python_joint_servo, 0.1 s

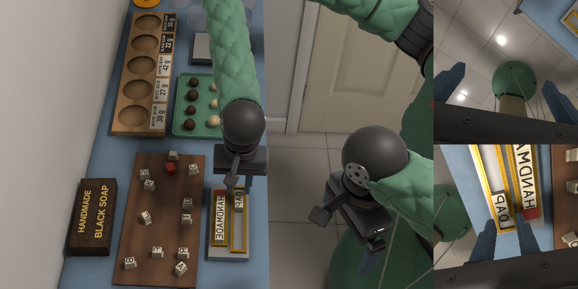R joints 115 33 -110 116 -74 76 10, 662 -44 60, 0 0 -100, 92 -39 0, 28. L joints 125 56 -99 121 -63 98 -115, 595 242 250, 0 0 -100, 0 -100 0, 110. Torso joints 493. Camera 974 611 1038, -24 -61 -76, -93 36 1
right.servo_j([2.010, 0.584, -1.921, 2.017, -1.291, 1.328, 0.167])
right.gripper.move(0.028)
left.servo_j([2.184, 0.980, -1.721, 2.104, -1.102, 1.708, -2.009])
left.gripper.move(0.110)
torso.move(0.493)

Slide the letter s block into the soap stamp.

right.servo_j([2.009, 0.600, -1.922, 1.988, -1.285, 1.342, 0.107])
left.servo_j([2.183, 0.979, -1.721, 2.103, -1.102, 1.708, -2.010])
